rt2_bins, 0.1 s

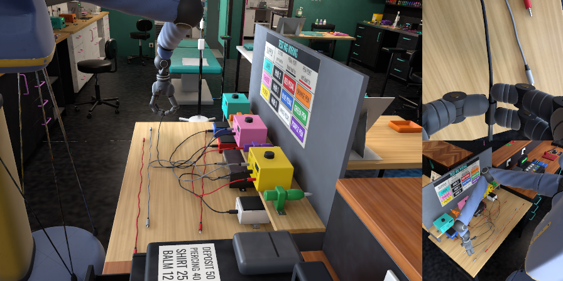R 627 79 891, 1 1 -100, -82 57 -1, 3, tips 0 -16 159, 15 7 161, -15 13 160. Base. Camera 304 -1469 1501, 32 85 -43, 94 -33 5

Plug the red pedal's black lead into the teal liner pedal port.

0 132 126 136 128 128 113 255 128 129 128 128 128 128 128 127 128 128 128 128
